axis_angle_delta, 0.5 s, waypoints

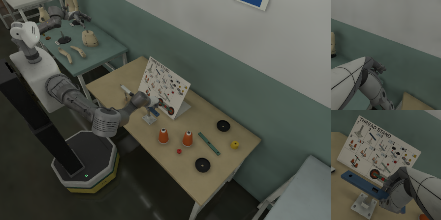R 481 -430 150, 0 13 -99, 100 0 0, 20, tips 15 29 134, 25 66 136, 7 66 135, -11 46 60. L 560 431 396, 51 -57 -64, -74 -67 0, 104, tips 9 10 133, 25 -112 135, 7 -113 135, -11 -113 131. Base. Camera -50 -1149 1192, 43 47 -77, 74 -68 0

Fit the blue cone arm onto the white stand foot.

right position: 0.0 -0.1 -0.7; rotation: 0.13 -0.99 0.07 0.1; gripper: 0.5; thumb: -0.1 2.9 -1.0; index: -0.2 -1.6 -0.6; middle: -0.1 -1.3 -0.5; ring: 0.0 -0.1 0.2
left position: 0.0 0.0 0.0; rotation: -0.99 -0.14 0.03 0.5; middle: 0.0 0.0 0.0
base: 0.0 0.0 0.0
